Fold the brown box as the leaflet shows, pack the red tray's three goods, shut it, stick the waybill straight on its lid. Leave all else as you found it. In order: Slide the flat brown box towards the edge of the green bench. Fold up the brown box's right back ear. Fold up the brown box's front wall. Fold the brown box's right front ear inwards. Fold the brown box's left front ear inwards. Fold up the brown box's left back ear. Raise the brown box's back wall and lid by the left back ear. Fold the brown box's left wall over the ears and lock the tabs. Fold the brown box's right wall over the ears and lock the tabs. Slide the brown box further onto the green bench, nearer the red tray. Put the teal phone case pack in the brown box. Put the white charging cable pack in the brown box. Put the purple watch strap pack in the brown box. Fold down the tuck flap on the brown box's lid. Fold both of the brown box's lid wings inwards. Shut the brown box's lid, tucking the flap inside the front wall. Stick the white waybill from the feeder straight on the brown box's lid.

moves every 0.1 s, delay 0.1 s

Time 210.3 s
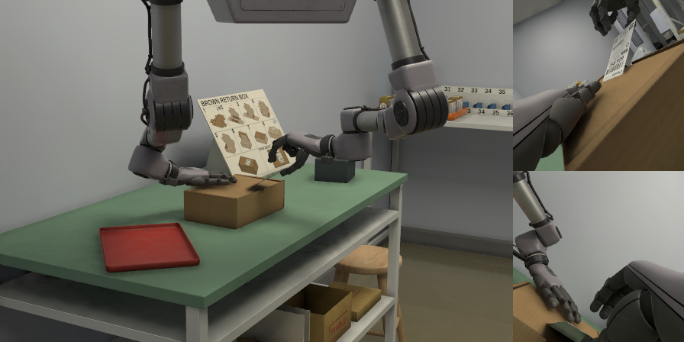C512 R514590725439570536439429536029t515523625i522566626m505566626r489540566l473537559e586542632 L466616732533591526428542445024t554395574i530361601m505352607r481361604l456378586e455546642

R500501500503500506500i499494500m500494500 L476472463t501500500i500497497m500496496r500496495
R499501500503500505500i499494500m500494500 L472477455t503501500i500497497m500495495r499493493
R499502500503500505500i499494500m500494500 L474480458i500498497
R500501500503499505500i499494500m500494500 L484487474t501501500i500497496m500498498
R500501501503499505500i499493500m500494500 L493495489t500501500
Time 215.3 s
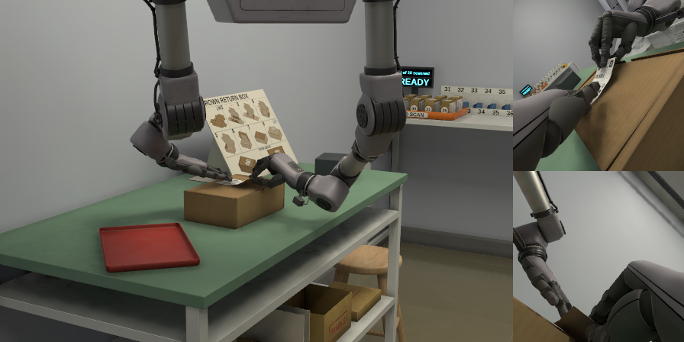C512 R499600734421537548468407519000t515536623i520547624m505546624r488543555l472540551e570548659 L462615732515597518422523442029t556396574i530359600m505347602r480355598l456378586e461545642

L500510499i500499499
L500512499i500499498m500499499
L500512499i500500499
L500510499i500503503m500501501r500500499
Lr500502502
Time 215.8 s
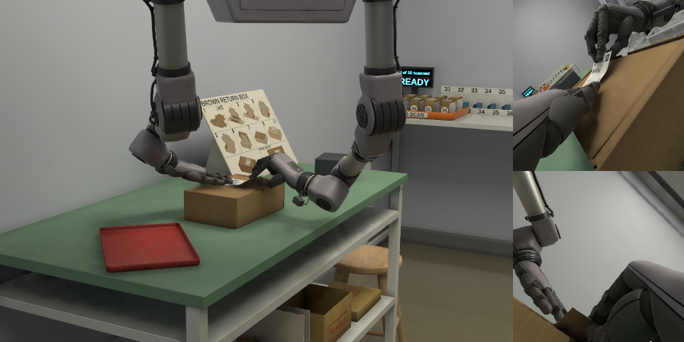C512 R498600734421537548468407519000t515536623i520546624m505547624r488543555l472540551e570548659 L462618732518596520422526443032t556396574i531355594m505343598r480354596l456378586e459545643

L500507498i499504504m500503503
Li499505504m500504505
Rt501514496i499492497m500495498 Lm500506506
Rt500505499i500497499m500498499 L500507498i500504502r500503504
Rt500499500i500501500m500501500 L500508498i500503501m500506507
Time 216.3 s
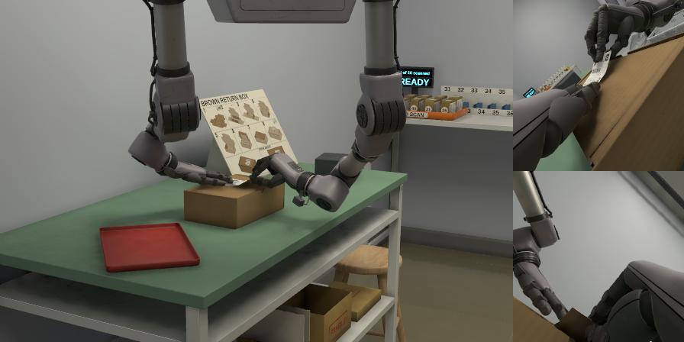C512 R499600734421537548468407519000t515536624i520546624m505547624r488543555l472540551e570548659 L462619733518596520423527443032t556396574i531355593m505343597r480353595l456378586e459545643

R500499501 L499509498i500503502m500508510r500504505
R499498501m500501500 L499510498i499504504m500509511
R499497501t500500499i500502501m500501500 Li499505506
Rt500498499i500505501m500503500 Li499505507m500511512
R500498500t500494500i501513502m500509500r500499503l500499502 Lm500511513r501505506
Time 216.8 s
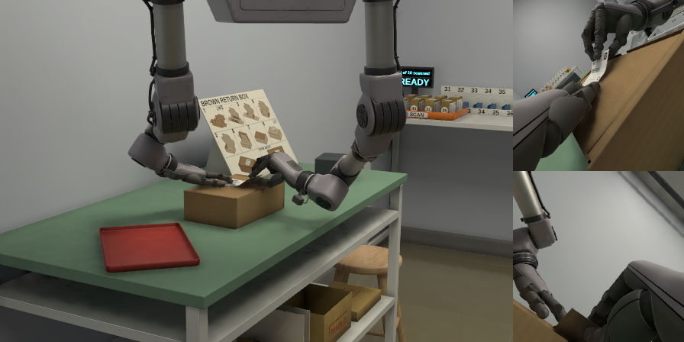C512 R498599735421537548468407520000t515533623i520547625m505549624r488543555l472540551e570548658 L462619733519596522423528443033t556396574i531354591m505342596r480353594l456378586e458545643

R500497500t500488501i502517501m500515501r500498506l500499504 Li499506508m500512513r501506507
R499497500t500483501i502518501m500517501r500498508l500499505 Li499506508m500512514r501506507
R499497500t500483500i501514499m500513501l500499505 Li499506508m500511513r501507507
Rt499487500r500500504l500499504 Li499506508m500512513r501507507
R499498501t499491500m500503500l500499503 Li499506508m500513513r501507507
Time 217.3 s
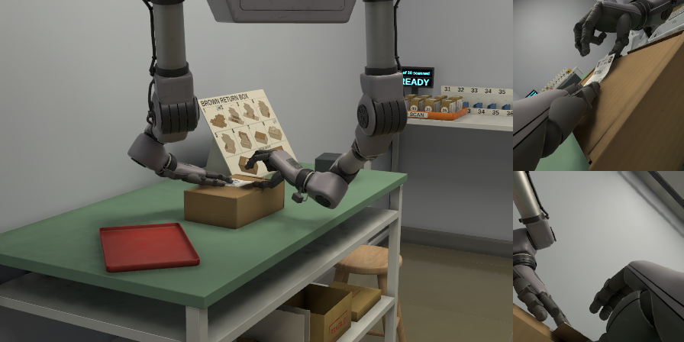C512 R498598735421537548468407519038t516515624i522569625m505569625r489540564l473538557e570548657 L462619733519596522423529444032t556396574i531355594m505344598r480354596l456378586e458545643

Rt499494500i500501500r500500502 Lm500513513
Rt499496500l500500501 Li499507508m500514514r501507508
R501501499 Li499508509r501507508
Rt498498500 Li499509510
Rt498499500 Lm500514514
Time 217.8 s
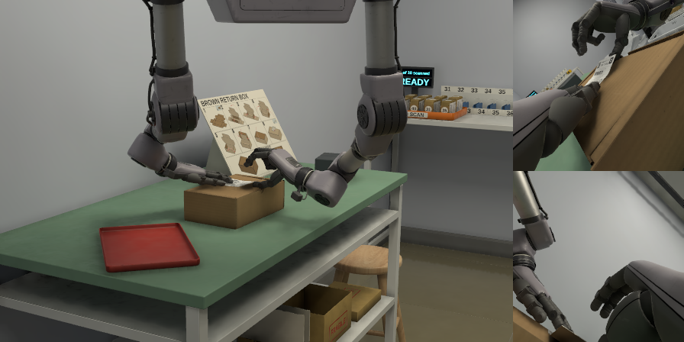C512 R497597735421537548468407520041t516513624i523570625m505570625r489540566l473537559e570548657 L462618733520595523422529444031t556396574i530356595m505345600r480356598l456378586e458545643

Rt498500501 L499511495m500515515
Rt498501501 Lr501506506
Li499509509
Rt499501500 Li499509509
Rt499501500 Lm500515515
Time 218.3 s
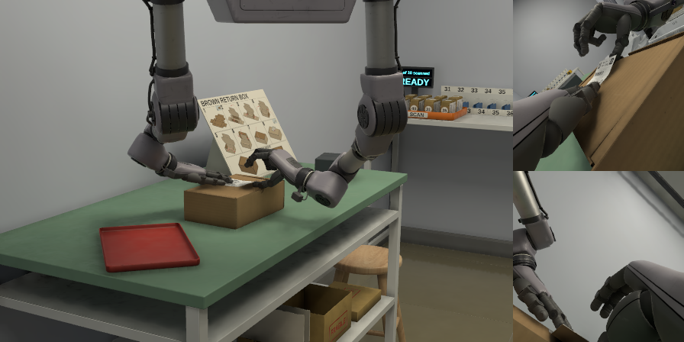C512 R498598735421537548468407520039t515515625i523570625m505570625r489540566l473537559e570548657 L462618733520595523423530444030t556396574i530357596m505346601r480356598l456378586e458545643

Rt499502500 Li499509509
Lr501505505
Rt499502500
Lm500515514r501504504
R500497499
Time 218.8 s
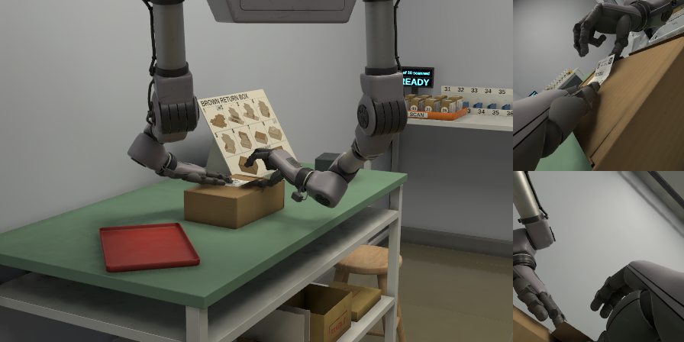C512 R498597735421537548468407519037t515518625i523570625m505570625r489540566l473537559e570548657 L462618733520595523423530444030t556396574i530357597m505346601r480356599l456378586e458545643

R502495498
R506495496498499497500
R511495493497499495500 Li499509509m500516514
R515495490496500494500
R514496489496500494500t501502499 Lr500503504
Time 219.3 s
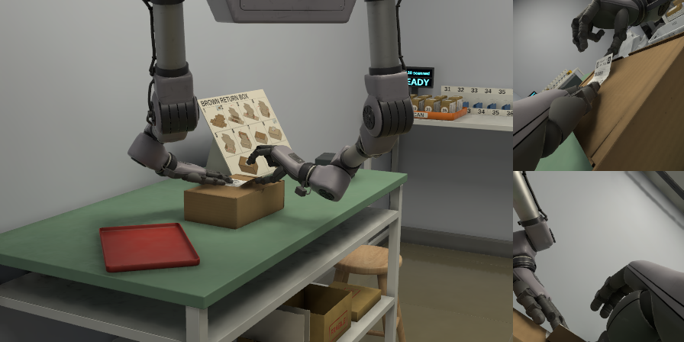C512 R501595733423543546463410522037t514518625i523570625m505570625r489540566l473538559e575547650 L463618733520595523423530444030t556396574i530357597m505346601r480357599l456378586e458545643

R509497493
R504499497499500498500t501502500 Lm500516515r500503503
Rt500502500 Lr500503503
Rt500503500
Rt500503500 Li499509510
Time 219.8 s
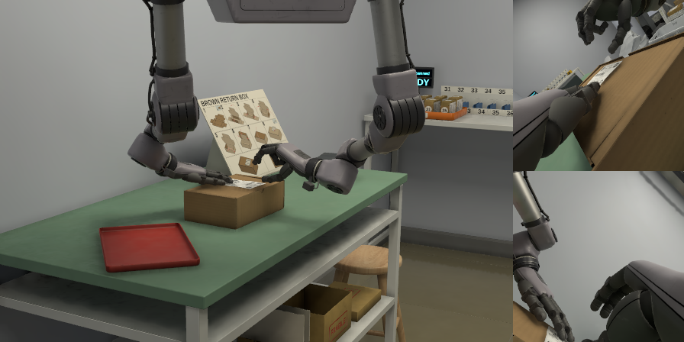C512 R504595732424547545460412524034t515521624i523570625m505570625r489540566l473538559e577547647 L463618733520595523423530444030t556396574i530357597m505346601r480356598l456378586e458545643

Rt500503500
Lm500517516r500502503
R500501498
Lr500502502
Lr501506506
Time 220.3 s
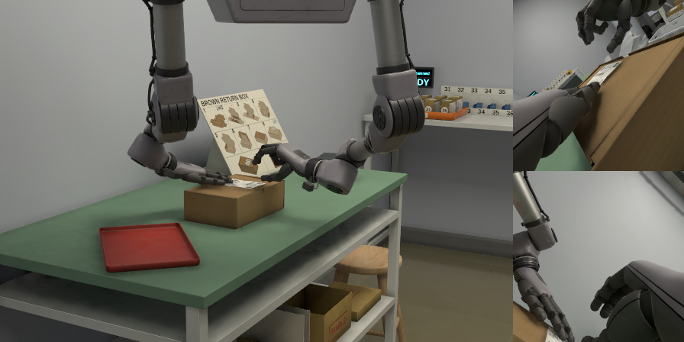C512 R503595731424547545460412524031t515524624i523570625m505570625r489540566l473538559e577547647 L462618733520595523423530444030t556396574i530356597m505346601r480356599l456378586e457545643

Li499510510r501506506
Lm500517516r500501500
R503499497499500498500i500501500m500501500 Li499510509r500500499
R509495493496500493500 Li499509508
R515492489493500489500t500499500 Li499508508r500500498
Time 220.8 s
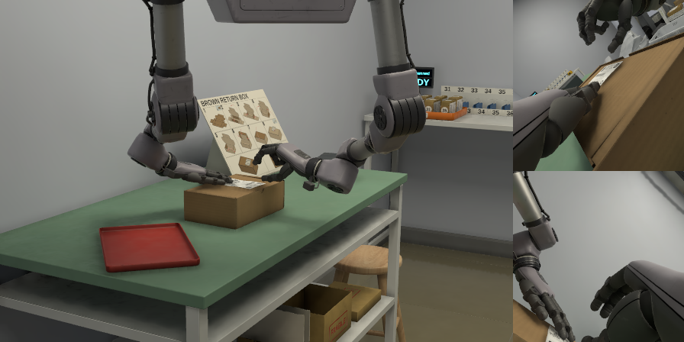C512 R505594731426551544456414526032t515524624i523570625m505570625r489540566l473538559e579546644 L463618733521595523423530444029t556396574i530357598m505347602r480357600l456378586e458545643

R517491488492500488500 Lr500500498
R517491488492501488500 Li499508508r500501498
R517491488492501488500 Lm500516515r500500497
R514492490494501490500 Lr500500497
Lr500498496
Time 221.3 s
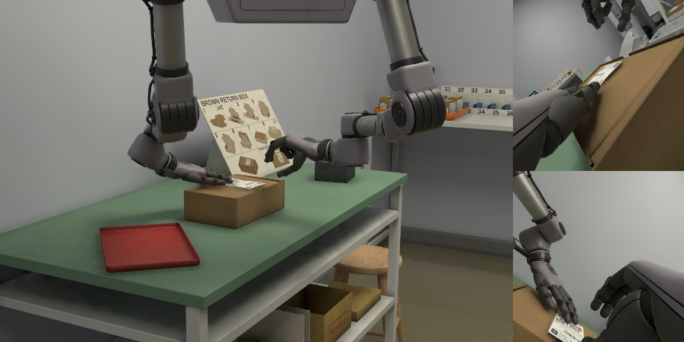C512 R514590725439571537440429537033t515523624i523571625m505571625r489540566l473538559e585542631 L462618733520595523423530444030t556396574i530357596m505346601r480356596l456378586e457545643

R502499498499500498500 Lm500516515r500499500
Lr500499500
Lm500517515r500499501
Lr500501502
Rt503501500i500504501m500501500 Lm500518516r500501502
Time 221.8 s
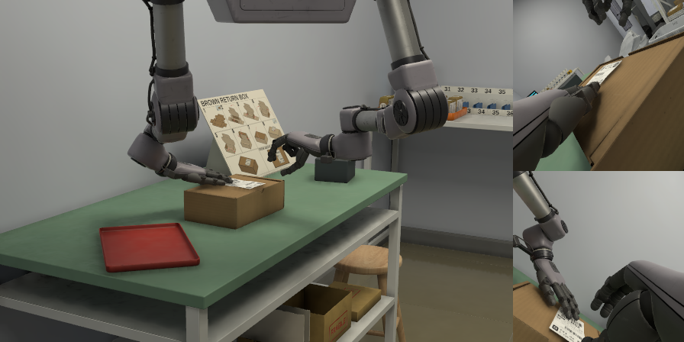C512 R515590725441572536438430537033t515523624i523571625m505571625r489540566l473538559e585542630 L462618733520595522423530444030t556396574i530356596m505346601r480354596l456378586e457545643

Rt526514498i502519500m500511503r500499505l500500501 Li499510510
Rt546534487i504542494m500536503r500504528l500499512 Lm500519517
Rt547552470i506559478m500566489r497541552l496521539
Rt523561458i505547477m500565477r492594533l487564538
Rt495550463i503529479m500543475r491597502l483581513
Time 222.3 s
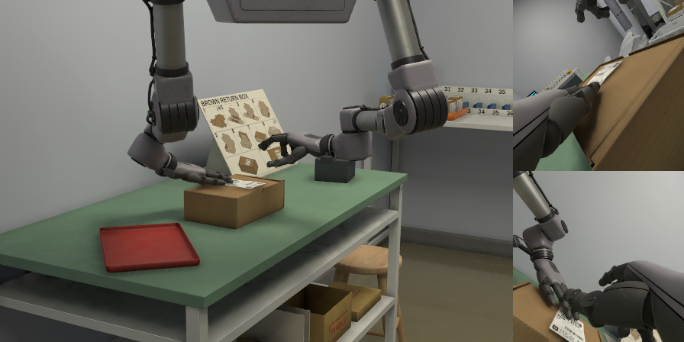C512 R515590725441572536439430537044t572573597i529630609m505634618r486581620l469558600e585542630 L462618733520595522423530444030t556396574i530356596m505346601r480355597l456378586e458545643

Rm500518485r494562479l487559491 Lm500519517
Rt487513491i501506494m500507493 Li499510510
Rr499506494l498507493
R500504501499498498500l499505495 Lm500520518
R500510504497494492500t499501500l499504495 Li498510511
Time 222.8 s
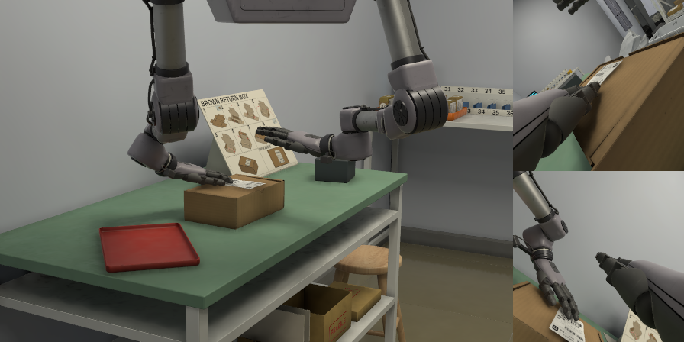C512 R515590725441573535438431537030t556604574i530643597m505653602r480644598l456620588e585542630 L463618733520595522423530444030t556396574i530356596m505346601r480355597l456378586e457545643

R500515508495491488500
R500517509494489486500
R500517508494489486500t496501500 Li499509509
R500517508494489485500t495502500 Lm500520518
R499517508494490485500t501500500
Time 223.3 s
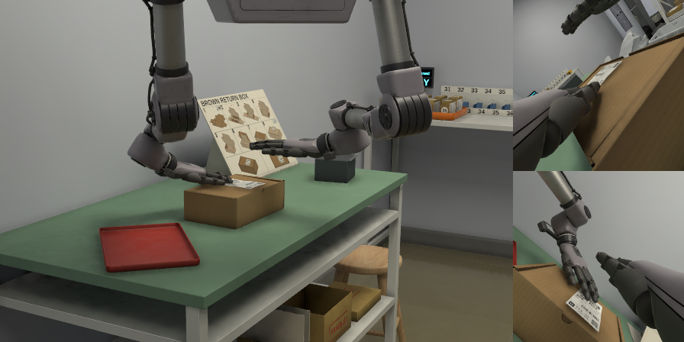C512 R515599729455587519418451529029t555604574i530643597m505653602r480645598l456622585e577546640 L462618733520595523423530444030t556396574i530356597m505346601r480355597l456378586e457545643

R499518508494490485500t501500500 Li499510510
R499519508495490486500t501499500 Lm500521518
R499519507495491488500t499500500
R497520506496493491500t501500500
R496522504498496495500t501500500 Lm500521518
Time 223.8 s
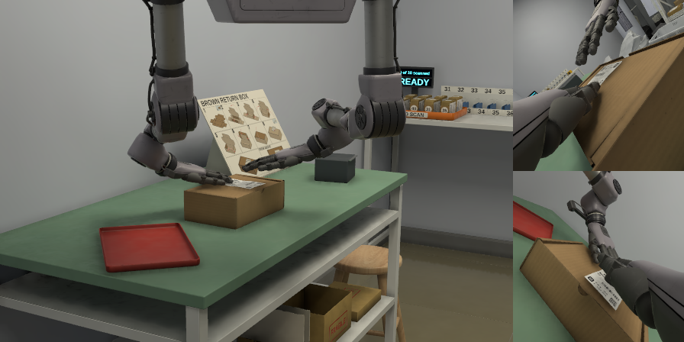C512 R515609732474596505405473517029t555604574i530643597m505653602r480645598l456622585e566548653 L463618733521595523423530444030t556396574i530357597m505346602r480355597l456378586e457545643

R496522503
R498518501500500499500t499500500
R500515499t501500500
R500514498t499500500
R501514498i500499501r500499500 Li498510509m500521518
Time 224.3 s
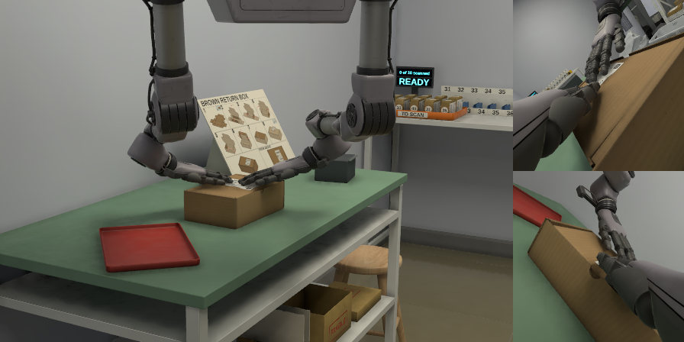C512 R514618734474597505405474516032t556604574i531645595m505657598r480647595l456622585e564548657 L462618733521595523423530444030t556396574i530357597m505346602r480355597l456378586e457545643

Rt499500500i500498502r500499501
Ri500497504r500497504
Ri499496505m500495506r500498503 Li498510509
Ri499495505m500494507r501496505 Li498511510
R503506496498500496500i499495505m500494508r501495506
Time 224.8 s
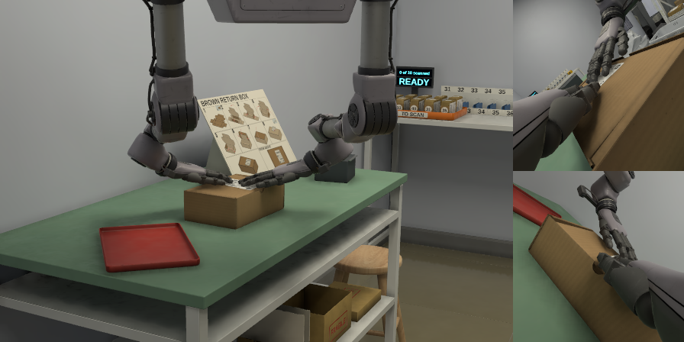C512 R513619734472596505405472515033t555604574i531646594m505657597r480648594l456622585e565548658 L463618733521595523423530444029t556396574i530358597m505347602r480355597l456378586e457545643

R509506492i499495506m500492510 Li498511511m500521518
R515507488i500496504m500493509r501494506
R518507486i499496505m500492509r501494507
R519507486i499495505m500492510r501494507 Li498511510
R519508485i499494507m500491510 Li498510510
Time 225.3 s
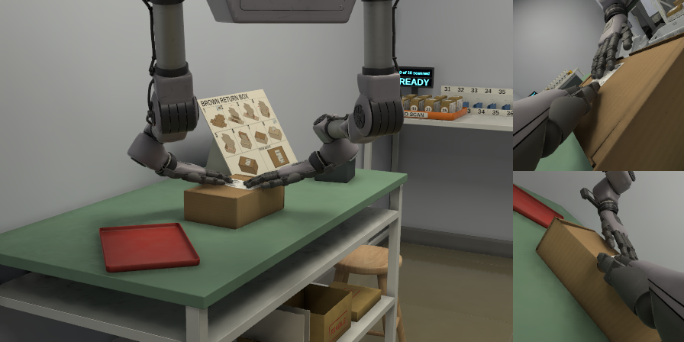C512 R518619731473596505405472516032t555604574i531645594m505657597r480647595l456622585e569548655 L462618733521595523423530444029t556396574i530357597m505347602r480355597l456378586e457545643

R517508486i499495506m500490511r501493508 L498511494
L498507494i498511511
R507507493i499495506m500489512r501492509 L496505491i498510510
Rm500487513 L491506484
Ri499494507m500487514r501492509 L487508477i499507507m500519516
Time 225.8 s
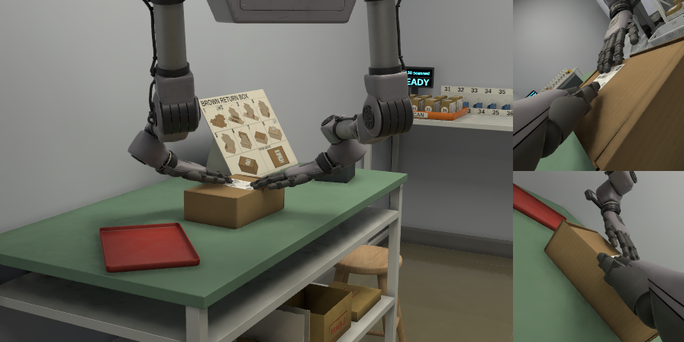C512 R522619729472596505405472516031t555604574i530644596m505656599r480646596l456622585e573548653 L462617732519596522423528443027t556396574i530359600m505349604r480355597l456378586e458546641

Rm500486514r501492509 L484509472m500518515
Rr501492508 L488509475i499506506m500517515
Rm500486513 L492509482m500517514
Rm500486513 Li499505505m500517514
Rm500486513 Li499505505m500517514
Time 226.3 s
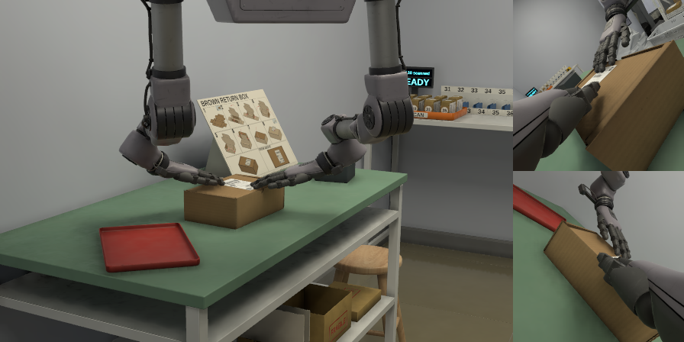C512 R521618729472596506405471515030t555604574i530643597m505654600r480644598l456622585e573548653 L458617726518596521423527442028t556396574i530359600m505348604r480355597l456378586e457547635

Lm500516514
R507501493498500496500m500486514 L498500489i499504504
R508483493498501497500 L499481486i499504504m500515514
R511466494500503501500m500486513 L501463482m500514512
R513455498502505508500i500502498m500490509r500501499 L502453479i500497496m500511508
R515453501503507512500i500504496m500506495r499506495 L502451476i501495494m500492494
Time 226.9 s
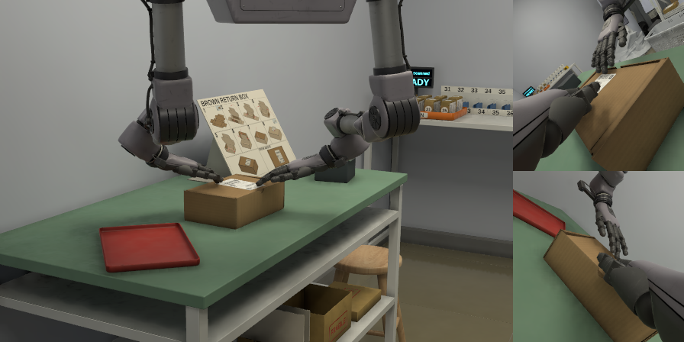C512 R524609727470595506407469518021t555604574i530639602m505640614r481638604l456622585e581546648 L457607721516597519422524442019t556396574i530363603m505363617r480355597l456378586e461548627

R516453500503508514500i500504496m500510492r499506494 L503453473i501495495m500488490
R515453499504508516500i500502497m500510491 L503452472i500497497m500488489
R516454500504507516500m500507493r500502497 L503453473m500494493
R513462501504506513500m500505494r500503497 L502461477m500494494
R507479500502503507500 L501479487m500496496
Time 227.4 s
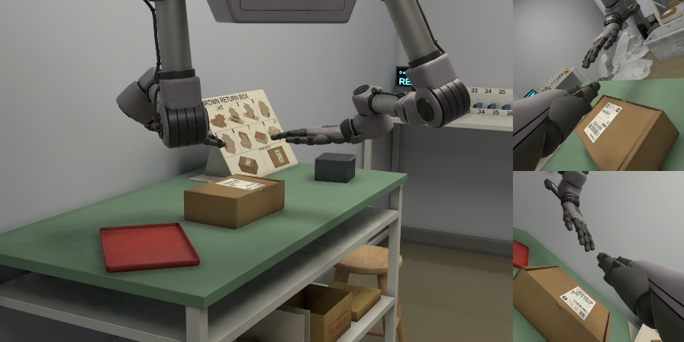C512 R532585729449584517420446526028t555604574i530643597m505652604r480642601l456622585e607535644 L459582707515597518422523442028t556396574i530357597m505350605r480355597l456378586e466548615

Rr500503497
R498499500500500501500r500502497
hold
hold
Rr500501498
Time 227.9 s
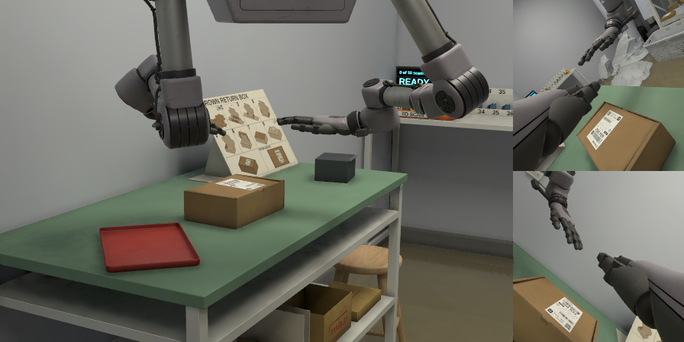C512 R532582729446582519423443527030t555604574i530643597m505654602r480644599l456622585e609534644 L459579705515597518422523442029t556396574i530357597m505347602r480355597l456378586e466548614

Rr500501498
Rr500502497
Rr500502497
hold
hold
hold
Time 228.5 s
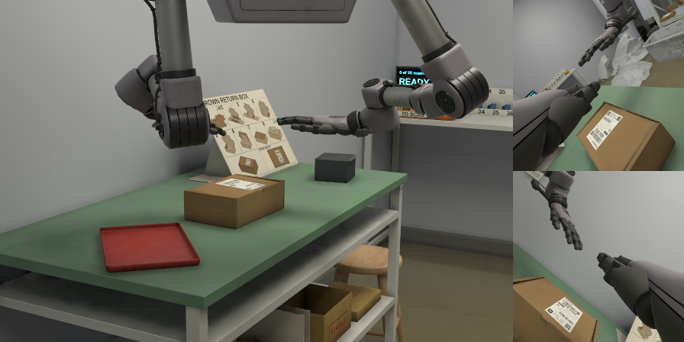C512 R532582729446582519423443527030t555604574i530643597m505654602r480642601l456622585e609534644 L459579705515597518422523442029t556396574i530357597m505347602r480355597l456378586e466548614

hold
hold
hold
hold
hold
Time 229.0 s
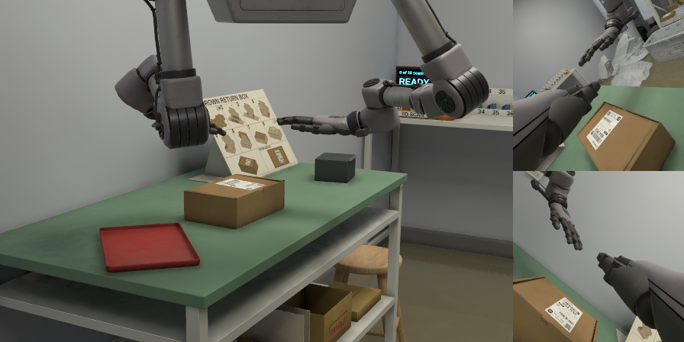C512 R532582729446582519423443527030t555604574i530643597m505654602r480642601l456622585e609534644 L459579705515597518422523442029t556396574i530357597m505347602r480355597l456378586e466548614

done
